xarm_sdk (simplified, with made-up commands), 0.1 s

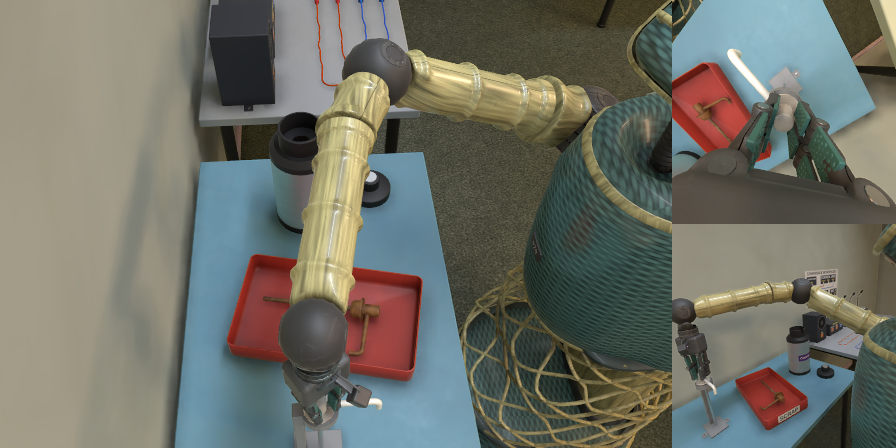R 643 337 270, -1 -1 -100, 81 59 -1, 22. Camera 631 687 1198, -2 -59 -81, -100 4 0
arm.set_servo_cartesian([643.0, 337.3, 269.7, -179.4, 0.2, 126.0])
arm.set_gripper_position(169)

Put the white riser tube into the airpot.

arm.set_servo_cartesian([643.4, 337.4, 297.2, -179.4, 0.2, 125.9])
arm.set_gripper_position(0)
